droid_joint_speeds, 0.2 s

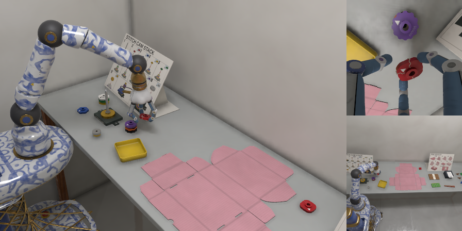R joints 18 19 -12 102 7 56 -33, 470 -203 866, 8 1 -100, 100 0 8, 52, tips 0 -32 146, 32 16 146, -31 16 146. Torso joints 384. Base. Camera -276 -1291 1719, 54 64 -54, 77 -63 2

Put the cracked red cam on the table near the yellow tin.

[0.19, 0.62, -0.03, -0.51, 0.03, 0.09, -0.16, 0.73, 0.000, 0.000, 0.000, 0.000, 0.000, 0.000, 0.000, 0.000, 0.000, 0.000, 0.000, 0.000, 0.00]
